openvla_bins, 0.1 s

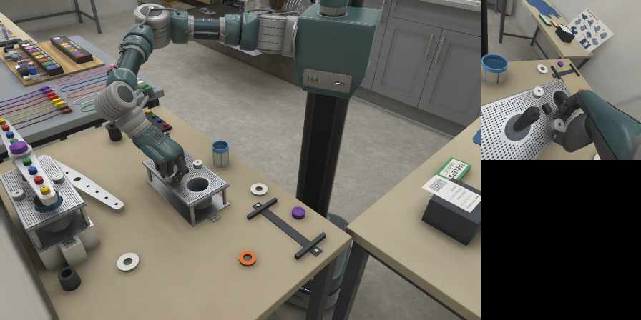R -175 37 894, 0 79 61, 93 21 -28, 17, tips 14 28 124, 24 59 125, 6 61 126, -10 43 56, -22 42 51. Base. Camera 1458, -1 -80 -60

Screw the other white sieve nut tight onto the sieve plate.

128 128 128 128 157 151 7 128 128 128 128 128 128 128 128 128 128 128 128 128 128 128 128 128 128
